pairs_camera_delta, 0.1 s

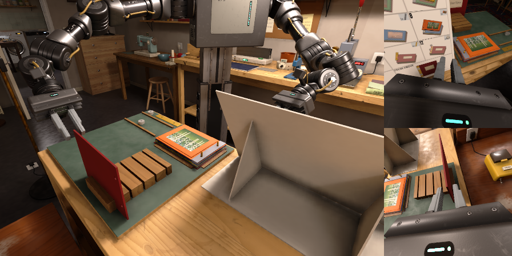R -300 11 520, 60 78 -21, -68 35 -64, 25. L 225 -18 609, -80 59 -8, -32 -32 89, 15. Base. Camera 413, 0 -88 -48

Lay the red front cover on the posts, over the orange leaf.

R: position x=+14 y=+18 z=-6 rotation rx=+0.0 ry=+0.1 rz=+0.2 | L: position x=+0 y=+0 z=+0 | base forward=+0 left=+0 turn_left=+0.0
